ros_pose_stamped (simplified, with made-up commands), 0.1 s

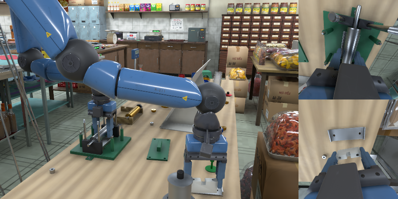R 565 -370 881, 0 0 -100, 96 -27 0, 71. L 341 26 872, 0 1 -100, -86 51 0, 43. Base. Camera 285 -912 1273, 23 93 -28, 97 -24 1
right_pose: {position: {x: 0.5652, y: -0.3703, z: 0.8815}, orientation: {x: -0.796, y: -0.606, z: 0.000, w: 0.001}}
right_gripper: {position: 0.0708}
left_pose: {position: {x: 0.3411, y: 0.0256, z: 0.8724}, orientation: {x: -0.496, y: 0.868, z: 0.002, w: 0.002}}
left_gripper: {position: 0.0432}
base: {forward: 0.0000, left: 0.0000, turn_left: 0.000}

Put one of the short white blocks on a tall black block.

right_pose: {position: {x: 0.5590, y: -0.3628, z: 0.8861}, orientation: {x: -0.796, y: -0.606, z: 0.000, w: 0.001}}
right_gripper: {position: 0.0612}
left_pose: {position: {x: 0.3413, y: 0.0256, z: 0.8811}, orientation: {x: -0.496, y: 0.868, z: 0.002, w: 0.002}}
